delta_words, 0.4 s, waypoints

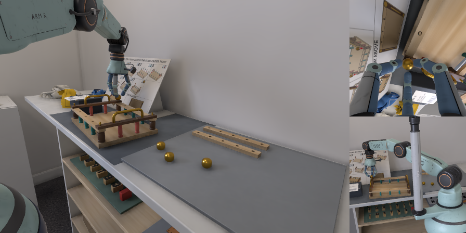R -260 180 919, -4 100 0, -84 -4 -54, 29, tips 0 -22 146, 20 11 147, -19 11 146. Base. Camera 284, 1 30 96, 100 -3 0

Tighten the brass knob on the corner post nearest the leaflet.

R down 8 tipaway 1 ccw 42 tipright 2 close 1t500500500i500499500m501499500 B500500500
